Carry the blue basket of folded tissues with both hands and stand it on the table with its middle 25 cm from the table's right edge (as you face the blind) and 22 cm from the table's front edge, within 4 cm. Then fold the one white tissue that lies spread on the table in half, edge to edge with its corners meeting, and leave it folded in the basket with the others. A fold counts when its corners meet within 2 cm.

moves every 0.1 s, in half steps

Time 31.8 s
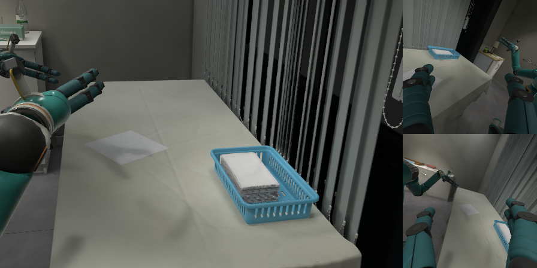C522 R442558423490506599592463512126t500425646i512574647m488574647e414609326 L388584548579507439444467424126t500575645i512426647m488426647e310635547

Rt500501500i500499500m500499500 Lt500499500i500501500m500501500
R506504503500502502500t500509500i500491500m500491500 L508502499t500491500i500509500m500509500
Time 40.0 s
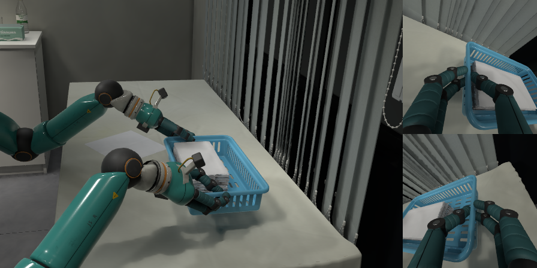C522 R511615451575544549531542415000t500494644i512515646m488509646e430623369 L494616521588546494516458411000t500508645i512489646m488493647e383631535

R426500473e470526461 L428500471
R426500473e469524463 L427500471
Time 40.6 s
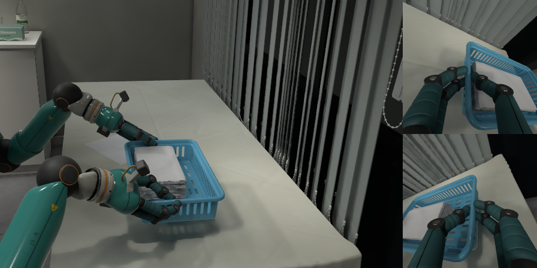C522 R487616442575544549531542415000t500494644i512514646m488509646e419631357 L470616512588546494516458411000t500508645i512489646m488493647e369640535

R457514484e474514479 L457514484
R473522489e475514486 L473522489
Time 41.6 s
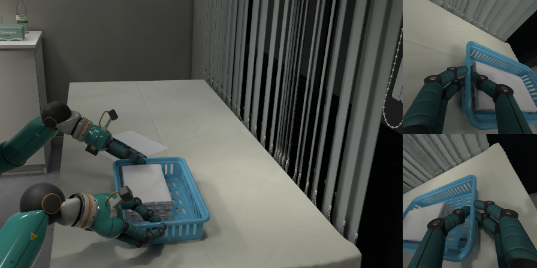C522 R482628440575544549531542415001t500494644i512514646m488509646e407640355 L465628510588547494516458411000t500508645i512488646m488493647e357646533

Rt500499500i500501500m500501500 L500502502t500501500i500499500m500499500
Rt500498500i500502500m500502500 Lt500502500i500498500m500498500
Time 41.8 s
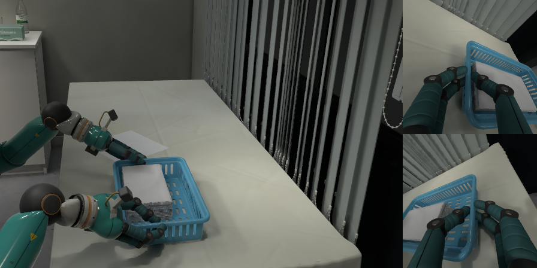C522 R482628440575544549531542415003t500493645i512516646m488510646e407640355 L465628510588546493516458411003t500510645i512487646m488492647e357646533

R500502500t500497500i500503500m500503500 Lt500503500i500497500m500497500
Rt500496500i500504500m500504500 Lt500504500i500496500m500496500
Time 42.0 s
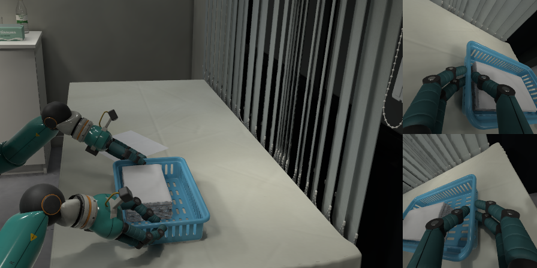C522 R482628440575544549531542415006t500491645i512517646m488512646e407640355 L465628510588547493516458411006t500511645i512486646m488491647e357646533

Rt500483500i500513500m500512500 Lt500514500i500488500m500486500
Ri500511500m500512500 L500500500t500514500i500488500m500485499
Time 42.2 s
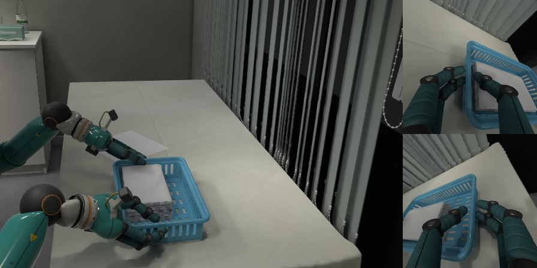C522 R482628440575544549531542415013t500487645i512520646m488515646e407640355 L465628511588547493516457411012t500515645i512483646m488487647e357646533

Rt500487500i500506500m500510500 Li500492500
Ri500499500 Lm500493500
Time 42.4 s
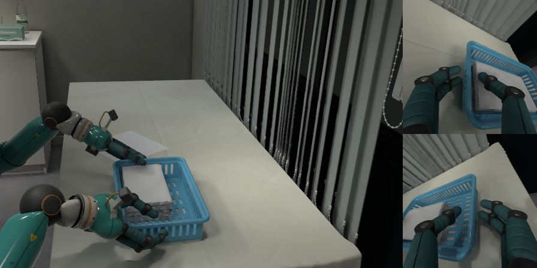C522 R482628440575544549531542415033t500475645i512527646m488523646e407640355 L465628511588547493516458411032t500525645i512475646m488477646e357646533

Lt500502500
hold
hold
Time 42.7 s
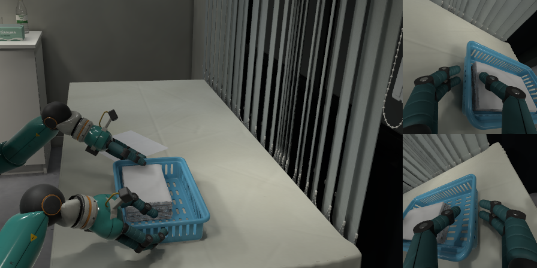C522 R482628440575544549531542415033t500474645i512525646m488524646e407640355 L465628511588547493516458411034t500526645i512475646m488475647e357646533

R500500498
L500500502
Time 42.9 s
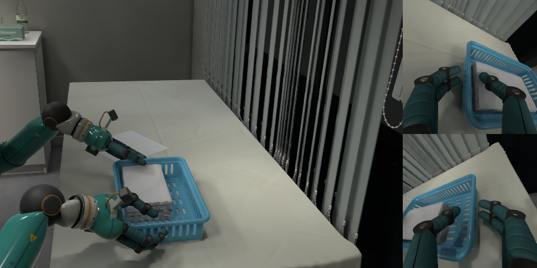C522 R482628440575544549531542415033t500474645i512525646m488524646e407640355 L465628511588547493516457411034t500526645i512475646m488475647e357646533

R500500498
R500498498 L498500504
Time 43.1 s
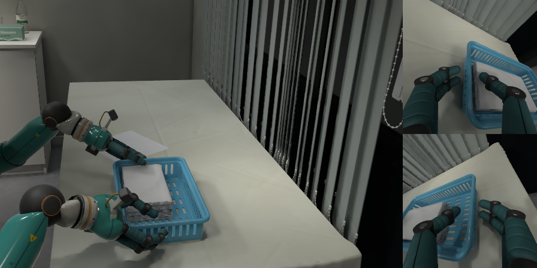C522 R482628440575544549531542415033t500474645i512525646m488524646e406640355 L465628511588547493516457411034t500526645i512475646m488475647e357646533

R500498496
L500500502
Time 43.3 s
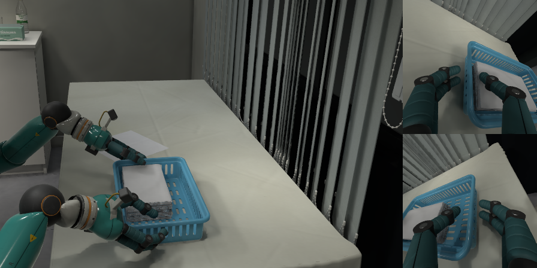C522 R482628439575544549531542415033t500474645i512525646m488524646e406640354 L464628511588546493516457411034t500526645i512475646m488475647e356646533

hold
hold
hold
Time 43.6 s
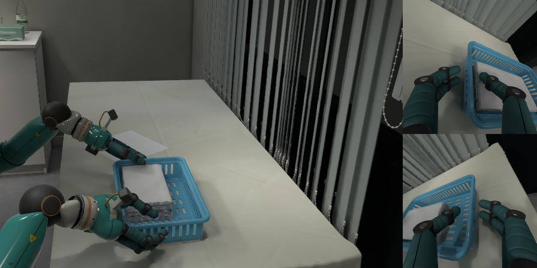C522 R482628439575544549531542415033t500474645i512525646m488524646e406640354 L465628511588547493516457411034t500526645i512475646m488475647e356646533

R498490498 L500490500
R496478496 L500478500
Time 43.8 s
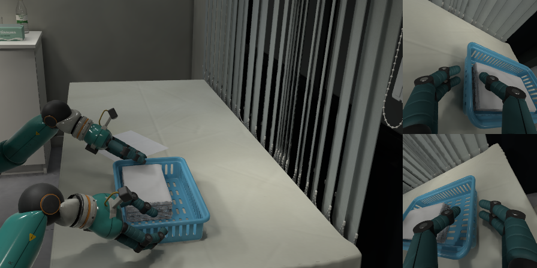C522 R481626439575544549531542415033t500474645i512525646m488524646e407639354 L465627511588546493516458411034t500526645i512475646m488475647e357646534

R493462493 L500462502
R487452491498498500500e525480494 L497454508500498504500t500501500i500499500m500499500e535484507
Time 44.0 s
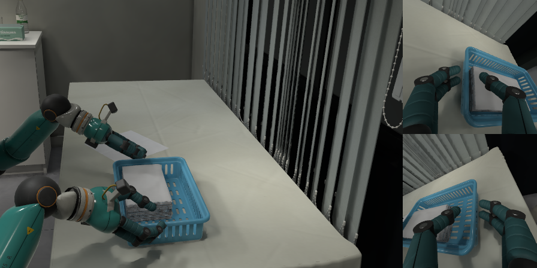C522 R480622438575544549531542415033t500474645i512525646m488524646e408638354 L464622512588547494516458411034t500526645i512475646m488475647e359644535

R483454486494492497500e524472478 L496460520499496512500
R484464482490484495500 L493472533498494520500
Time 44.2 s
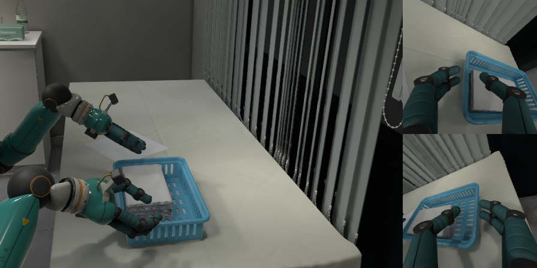C522 R478617437574544551535539415033t500474645i512525646m488524646e411635352 L464618514585552495520458411035t500527645i512474646m488474647e364642536

R484476478489478493500 L490486545497492528500
R484486476487472491500 L487496553495490534500e534454544
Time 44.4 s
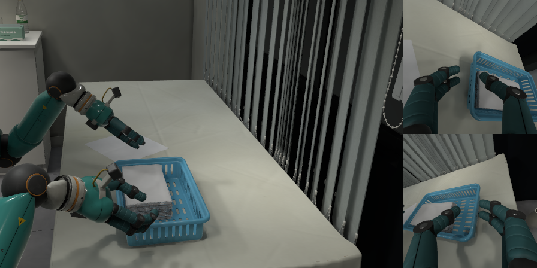C522 R476614434570545555544534417033t500474645i512524646m488524646e412632347 L462617520579561497528460413035t500527645i512474646m488474647e368638539

R482490476485470490500 L486500557495490536500e524438563
R482492474483470490500 L484500559497490534500e515428572
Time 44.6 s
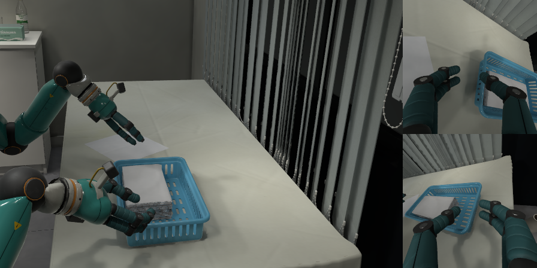C522 R474613432565546560555526421033t500474645i512524646m488524646e411628340 L461618526570571499536463415035t500527645i512474646m488474647e371631546

R482492474483470490500 L484500559497490534500e509424569
R482492474483470490500 L486502559496490536500e508422561
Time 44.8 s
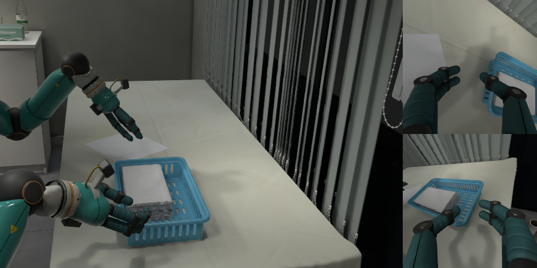C522 R472612429560547564564519426033t500474645i512524646m488524646e410622333 L459618533561580500544467416035t500527645i512474646m488474647e372623554

R482490474485470490500 L486500559496490536500e507420555
R482492476485470490500 L486502559495490536500e503422549
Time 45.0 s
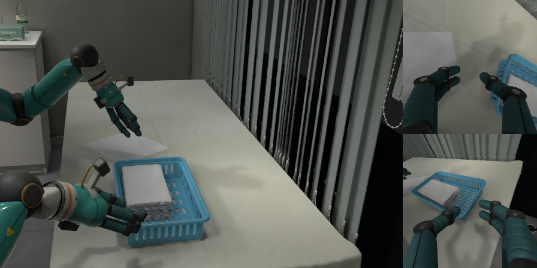C522 R470612426555549568573512433033t500474645i512524646m488524646e409616327 L457619539549587501551473419035t500527645i512474646m488474647e373614560

R484490476485472490500 L486502559495490534500e504422541
R486492479487474491500 L486502559497490534500e505424533
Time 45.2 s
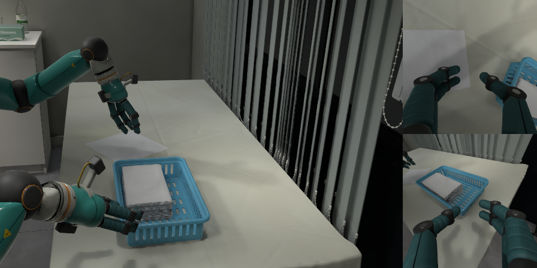C522 R468610424549551570580505440033t500474645i512524646m488525646e408611322 L455619546537593501558478421035t500527645i512474646m488474647e373606564

R489492485491480493500 L486502557497490534500e510426523
R493496489492486495500 L488502557497490534500e512428517
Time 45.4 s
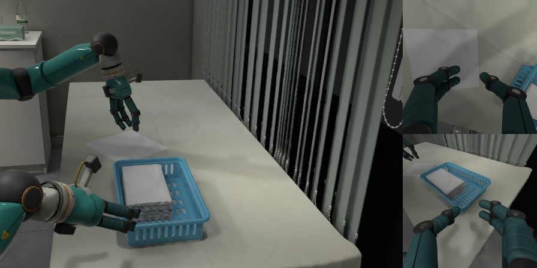C522 R467610422546552572584501446033t500474645i512524646m488525646e407607319 L453620552524597501563485424035t500527645i512474646m488474647e374598567

R496498496 L488504557497490534500e517436510
L487508555497490532500e522448502
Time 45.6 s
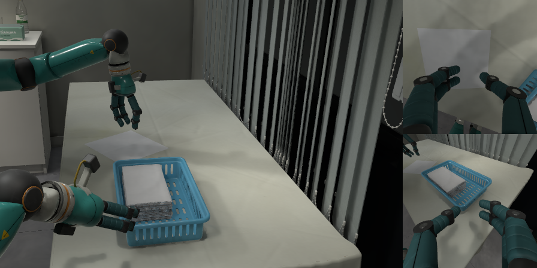C522 R466610422545553572585500447033t500474645i512524646m488524646e407605318 L452620559511599501568493427035t500527645i512474646m488474647e376590568

R500500500 L490518543498492524500e516464500
L493526529498494516500e506478501
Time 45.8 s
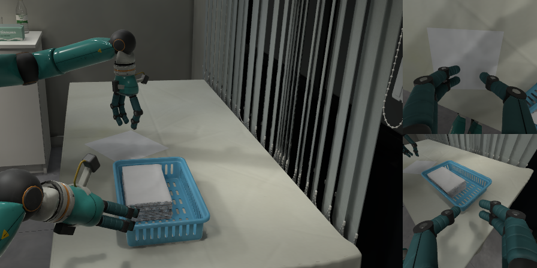C522 R466610422545553572585500447033t500474645i512524646m488524646e407605318 L450623563503600500570498429035t500527645i512474646m488474647e377586568

L496528516499498510500e502488500
L499522506e502496500
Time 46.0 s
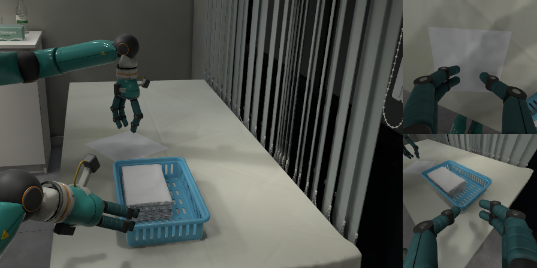C522 R466610422545553572585500447033t500474645i512524646m488525646e407605318 L450626564499600499570500429035t500527645i512474646m488474647e378585568

L500512502e496500502
R500500500
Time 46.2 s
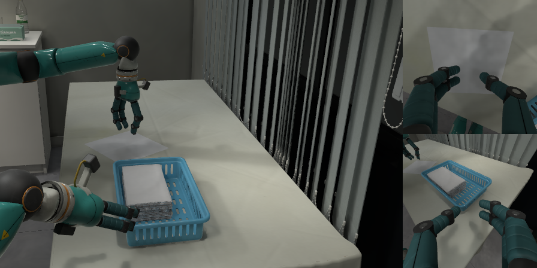C522 R466610422545553572585500447033t500474645i512524646m488524646e407605318 L450627564500600500570500429035t500527645i512474646m488474647e378585568

L500500500
hold
L500502500
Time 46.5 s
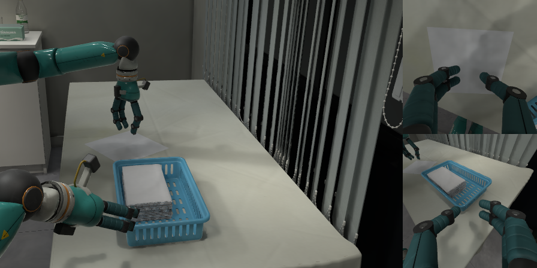C522 R466610422545553572585500447033t500474645i512524646m488524646e407605318 L450627564500600500570500429035t500527645i512474646m488474647e377585568

L498512498
L496524496
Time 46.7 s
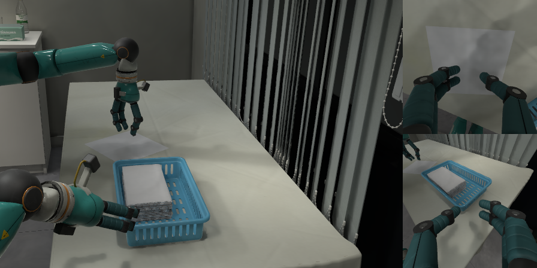C522 R466610422545553572585500447033t500474645i512524646m488524646e407605318 L450629564500600500570500429035t500527645i512474646m488474647e377585569

L496536496
L496542496
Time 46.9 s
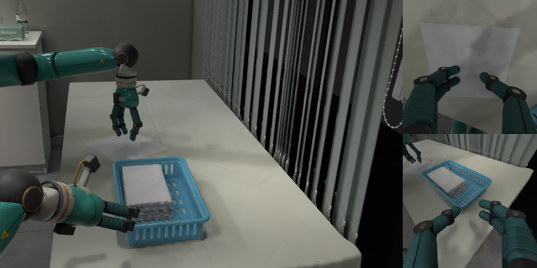C522 R466610422545553572585500447033t500474645i512524646m488524646e407605318 L449633564500600500570500429035t500527645i512474646m488474647e376587569

L496540498
L498530500
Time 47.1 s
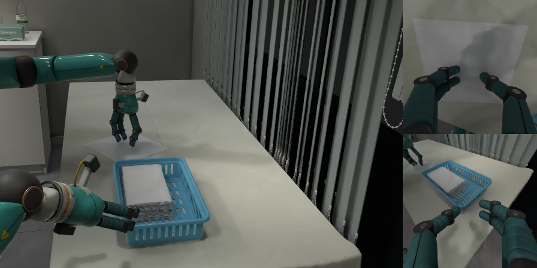C522 R466610422545553572585500447033t500474645i512524646m488524646e407605318 L449637563500600500570500429035t500527645i512474646m488474647e375589569

L498520500
L500512498
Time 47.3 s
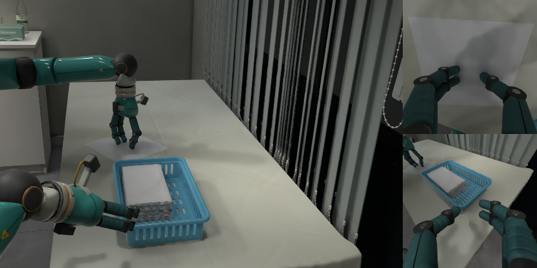C522 R466610422545553572585500447033t500474645i512524646m488524646e407605318 L449638563500600500570500429035t500527645i512474646m488474647e375589569

L500506498
L500506500500500500500
hold
Lt500501500
hold
Lt500494498i500504499m500505499
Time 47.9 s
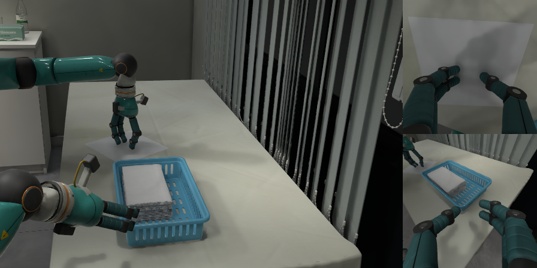C522 R466610422545553572585500447033t500474645i512524646m488524646e407605318 L449639563500600500570500429036t500527645i512474646m488474646e375589569

Lt500487497i500510498m500510498
L500504498t500480493i500515496m500515496
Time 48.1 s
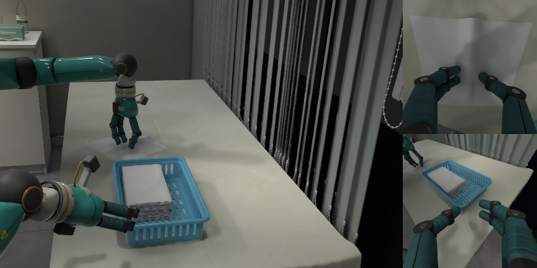C522 R466610422545553572585500447033t500474645i512524646m488524646e407605318 L449639564500600500570500429028t500522644i512477646m488476646e375590569

Lt500482494i500515496m500516496
Lt500486495i500512497m500513497
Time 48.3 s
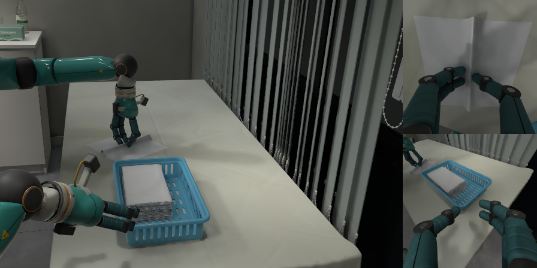C522 R466610422545553572585500447033t500474645i512524646m488524646e407605318 L449639563500600500570500429005t500509640i512487643m488487643e375590569

Lt500512506i500493504m500493504
Lt500511506i500493504m500493504
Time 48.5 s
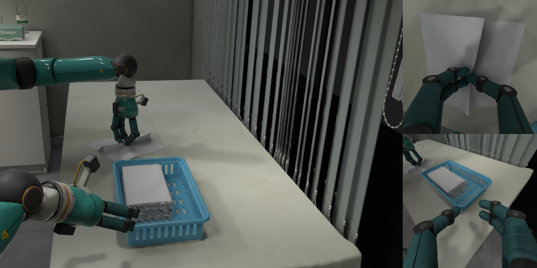C522 R466610422545553572585500447033t500474645i512524646m488524646e407605318 L449639563500600500570500429000t500506640i512490643m488490643e375590569

Lt500506504i500496502m500496502
Lt500503502i500497502m500497502
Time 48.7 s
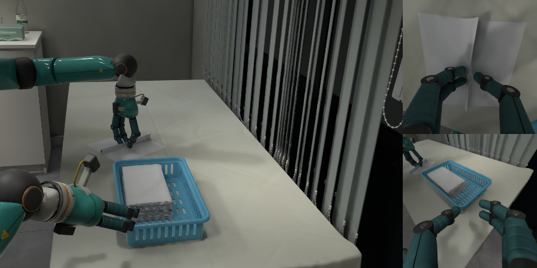C522 R466610422545553572585500447033t500474645i512524646m488524646e407605318 L449639563500600500570500429013t500515644i512485645m488486645e375590569

hold
Lt500503502m500497502
Lt500503502
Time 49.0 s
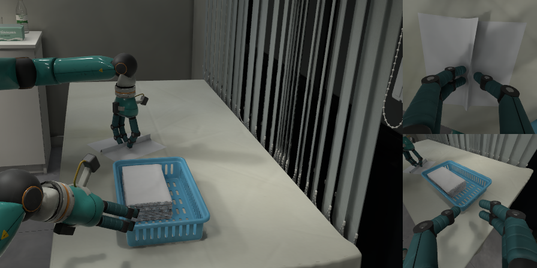C522 R466610422545553572585500447033t500474645i512524646m488524646e407605318 L449639563500600500570500429014t500516645i512485646m488485646e375590569

Lt500499500i500501500m500501500
Lt500492497i500506498m500506498
Lt500487494i500511496m500510496
